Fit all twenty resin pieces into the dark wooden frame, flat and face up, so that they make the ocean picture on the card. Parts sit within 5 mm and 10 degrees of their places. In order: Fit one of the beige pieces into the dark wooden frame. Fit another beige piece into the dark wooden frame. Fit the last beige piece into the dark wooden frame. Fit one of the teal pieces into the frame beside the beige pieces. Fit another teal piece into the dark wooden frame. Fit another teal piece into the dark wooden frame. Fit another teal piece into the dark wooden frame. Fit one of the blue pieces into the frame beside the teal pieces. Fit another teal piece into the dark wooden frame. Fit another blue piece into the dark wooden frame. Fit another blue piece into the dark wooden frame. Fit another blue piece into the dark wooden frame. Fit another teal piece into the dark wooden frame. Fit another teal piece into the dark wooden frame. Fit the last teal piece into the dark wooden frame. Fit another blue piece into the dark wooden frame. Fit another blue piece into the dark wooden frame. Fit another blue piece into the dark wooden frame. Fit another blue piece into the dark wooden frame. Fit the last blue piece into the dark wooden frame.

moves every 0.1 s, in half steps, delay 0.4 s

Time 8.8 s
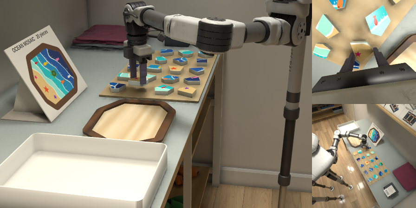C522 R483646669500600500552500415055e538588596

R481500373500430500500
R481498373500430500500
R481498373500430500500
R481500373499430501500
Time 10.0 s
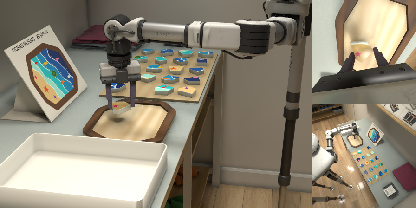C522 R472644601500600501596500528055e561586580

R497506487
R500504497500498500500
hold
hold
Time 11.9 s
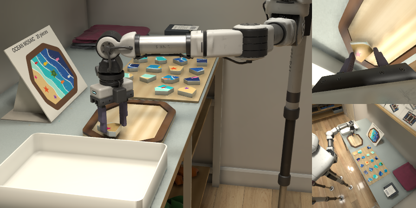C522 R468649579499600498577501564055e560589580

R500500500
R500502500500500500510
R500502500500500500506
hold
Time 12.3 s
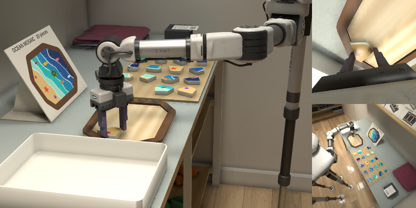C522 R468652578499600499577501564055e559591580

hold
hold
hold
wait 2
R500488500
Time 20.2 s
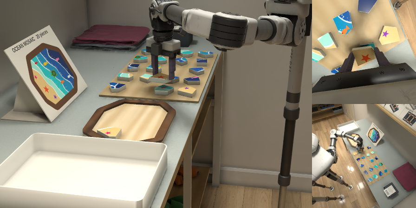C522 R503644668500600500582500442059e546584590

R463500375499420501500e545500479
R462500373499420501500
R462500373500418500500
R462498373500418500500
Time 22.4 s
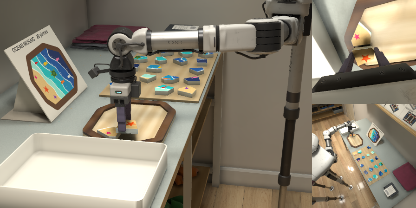C522 R476646577500600499516501599059e567585577

R500508500
R500512500
R500516500
R500518500
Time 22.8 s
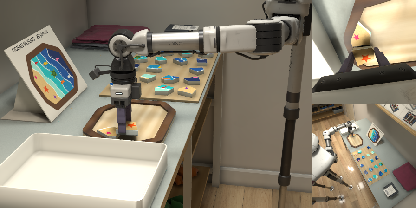C522 R476647577499600499516501599059e568585577

R500516500
R500512500
R499506499
hold
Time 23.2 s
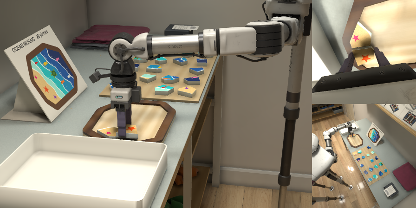C522 R476650577499600499516501599059e568586577

hold
R499502499501500501510
R499502499501500501506
hold
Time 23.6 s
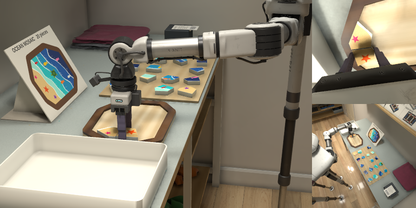C522 R476652577499600499516501599059e567588577

hold
hold
hold
hold
hold
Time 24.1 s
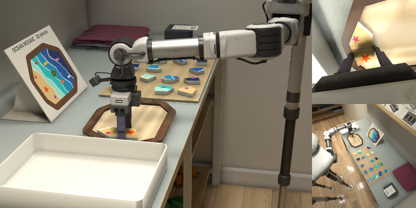C522 R476653577499600500516501599069e567588576

hold
R500488500
R500476500
R500468500
R501470501
R505472509500496500500
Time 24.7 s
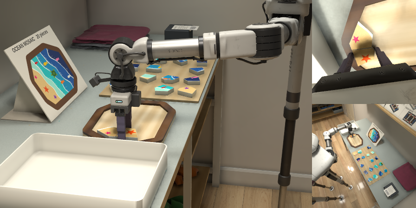C522 R476653577499600500516501599065e567588576

R511478522500490500503
R526486547500478500500
R542494575501466499500
R555496598501456499500
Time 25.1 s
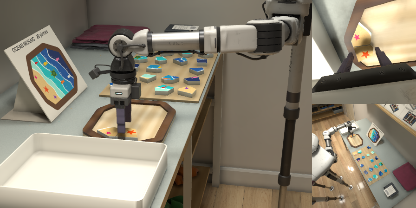C522 R476647577499600499516501599065e568585577

R563498613501450499500
R567500620501446499500
R568500622501444499500e523474501
R568502622501444499500e514474504
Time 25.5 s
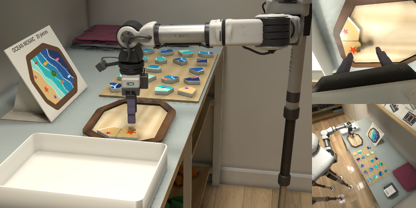C522 R482644588499600500498500600068e572581576

R568502622501444499500e505470509
R568500622501446499500e494480508
R569500623501446499500e481502506
R566502623501444499500e468498509
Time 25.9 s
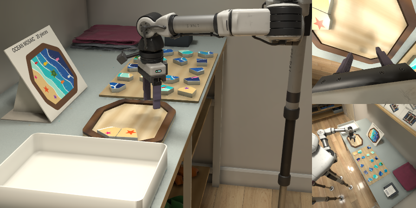C522 R496643613499600500460500592068e579575575

R567504620501446499500e457500514
R559508608501450499500e447510515
R550514592501458499500e447508518
R533516564501472499500e456498520
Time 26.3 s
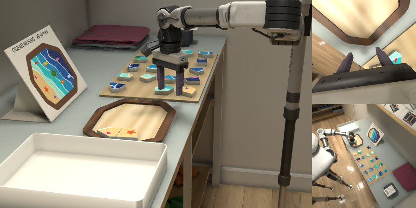C522 R510644638499600500428499569068e578572577

R519518537501484499500e474500513
R508514515
R503512503
hold
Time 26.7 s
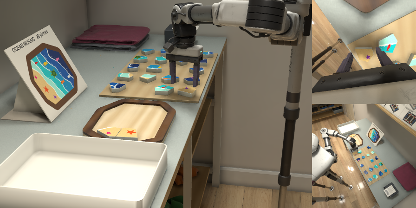C522 R522646658500600500409500542068e569572580

hold
hold
hold
hold
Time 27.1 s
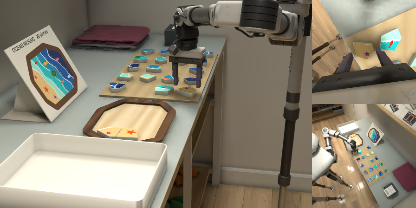C522 R524648661500600501407500538068e565572582

R500500503
R500502503
R501506507
R502508509
R501506507
R500504503
R500506500
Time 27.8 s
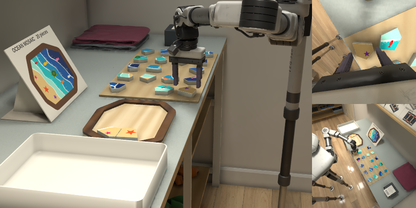C522 R524648662500600501408500538068e565572582

R500512500
R500514500
R500512500
R500508500
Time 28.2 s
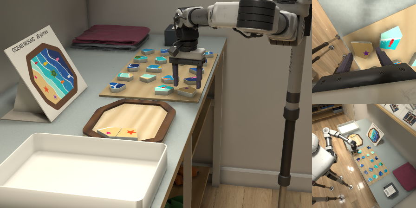C522 R524650663500600501408500538068e563573582

hold
hold
R500500500499500501483
hold
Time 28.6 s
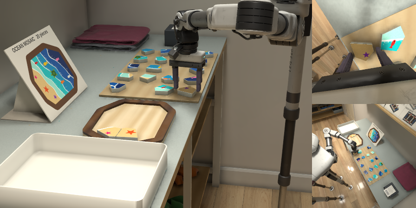C522 R524652663500600501408500538068e562574582

hold
hold
hold
hold
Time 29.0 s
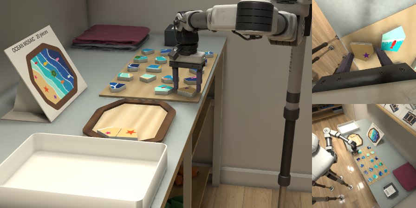C522 R524653663500600500408500538068e562574582

hold
R500500500500500500493
hold
hold
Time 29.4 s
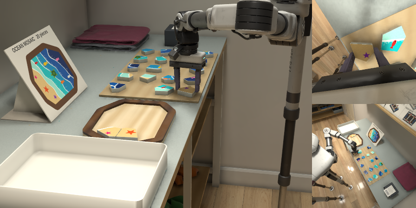C522 R524653663500600500408500538057e562573583

R500488500
R501476501
R500468500
R499468499
R496472493500502500500
R493476480500506500500
R483484454500512500500
R472492426500518500500
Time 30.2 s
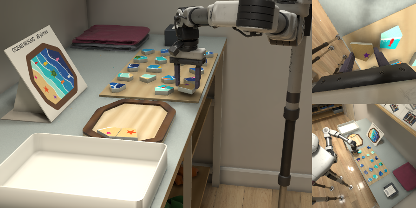C522 R524649663500600500408500538057e563571583

R462498403500524500500
R457500388499530499500
R454500383499532499500
R455500380500532500500
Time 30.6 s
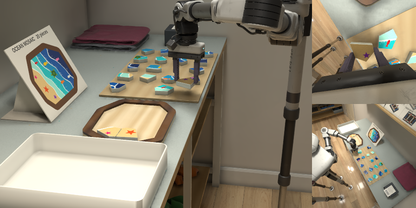C522 R522644658500600500409500542057e568571581

R455498380499532501500e536530484
R455500380499530501500
R452500382499530501500
R452500382500532500500
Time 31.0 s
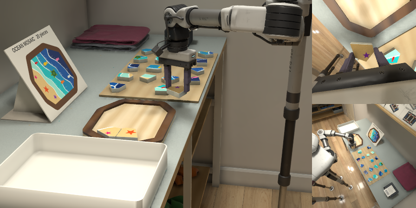C522 R515643640500600500418500557057e580576575

R453500381500532500500
R453500384499532501500
R457504394499528501500
R464506411499524501500
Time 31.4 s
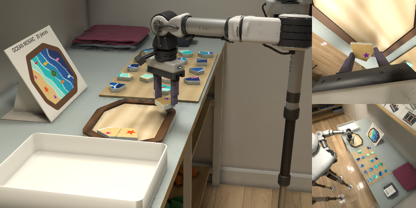C522 R504644612500600500434500575057e586582572

R475508439499516501500
R485508468499510501500
R492508488
R496506498
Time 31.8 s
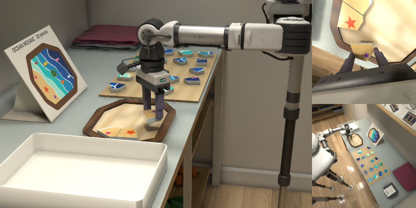C522 R494644588500600500452500588057e584585572

R499502501
hold
hold
hold
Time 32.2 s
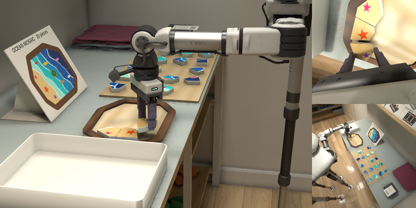C522 R491646579500600500460500592057e582587572

hold
R500504500
R501508499
R501512499
R501514499
R500518500
R500518500
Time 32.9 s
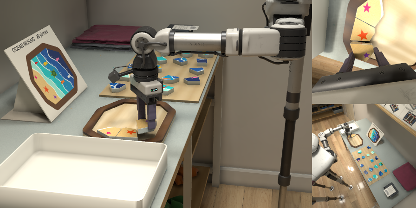C522 R491647579500600500460500592057e582587572

R500514500
R499510499
R498506494
R498504491
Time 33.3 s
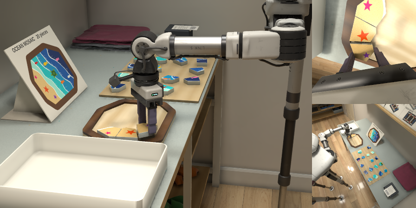C522 R491650579500600500460500592057e582588572

R499502493
R500500497500502500510
R501500499500502500506
R500500500
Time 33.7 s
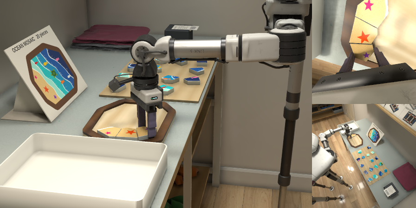C522 R491652579500600500460500592057e582590572

hold
hold
hold
R500490500
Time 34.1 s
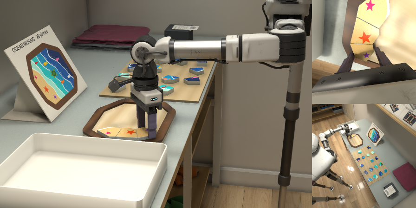C522 R491652578500600500461500592065e582590572

R500478500
R500470500
R501470501
R500474508
R500478521500498500496
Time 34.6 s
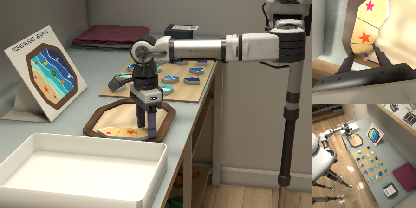C522 R490651578500600500461500592063e582590572

R498486552500494500500
R498494582500490500500
R498498609500486500500
R498498625500484500500
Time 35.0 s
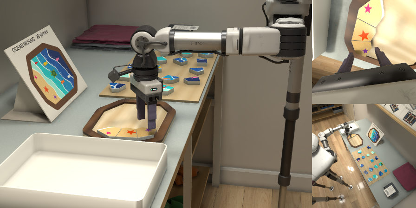C522 R490645579499600500460500592063e582587572

R498500633501484499500e458494513
R498500633501484499500e451494517
R499502632501484499500e448494520
R498500630500484500500e440490526
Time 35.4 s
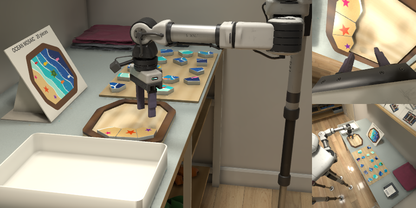C522 R490644597499600499453500588059e580584573

R498500630500484500500
R498498633500484500500
R498500633503484500500
R498500633503486500500
